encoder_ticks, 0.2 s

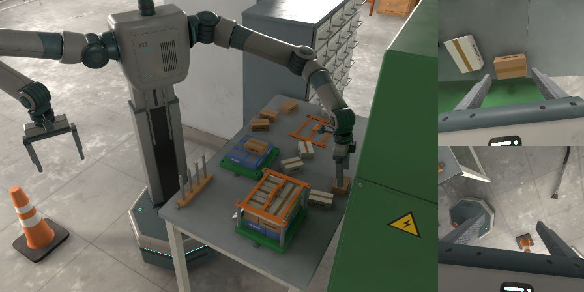R joints -6 111 -6 132 -82 66 -140, 382 -465 283, 0 0 -100, 0 -100 0, 128. L joints 70 47 -83 61 -106 71 -126, 727 510 77, 13 10 -99, -61 79 0, 100. Torso joints 808. Base. Camera 1507 -358 1070, -73 32 -61, 43 90 -4
1978,3316,1976,3545,1120,2804,453,128,2839,2586,1107,2745,838,2852,615,100,808,0,0,2048

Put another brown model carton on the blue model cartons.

1977,3316,1977,3545,1120,2804,453,128,2838,2585,1107,2744,837,2849,615,100,808,0,0,2048
